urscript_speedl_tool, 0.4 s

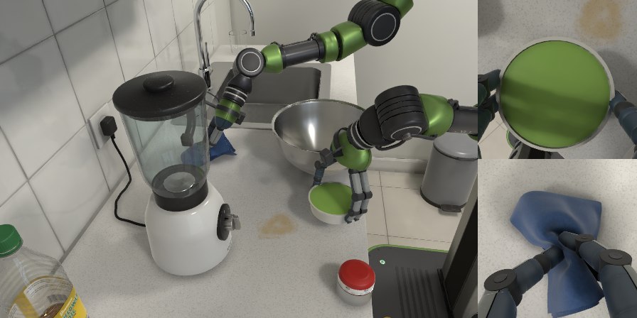R -120 561 860, -50 86 9, 10 -5 99, 0, tips 0 -1 144, 12 10 150, -12 22 144. L 163 546 598, -25 96 -14, -50 0 87, 97, tips 0 57 146, 12 -58 147, -12 -56 147. Camera 784, -4 58 81, 100 7 0

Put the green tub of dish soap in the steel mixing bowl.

speedl(in_tool([0.033, 0.007, -0.177, 0.00, 0.00, 0.00]), a=5) # right
rq_move(255) # right
set_thumb([0.000, 0.000, 0.000]) # right
set_index([0.000, 0.000, 0.000]) # right
set_middle([0.000, -0.004, 0.000]) # right
speedl(in_tool([0.017, 0.000, -0.068, 0.00, 0.00, 0.00]), a=5) # left
rq_move(88) # left
set_thumb([0.000, 0.000, 0.000]) # left
set_index([0.000, 0.000, 0.000]) # left
set_middle([0.000, 0.000, 0.000]) # left
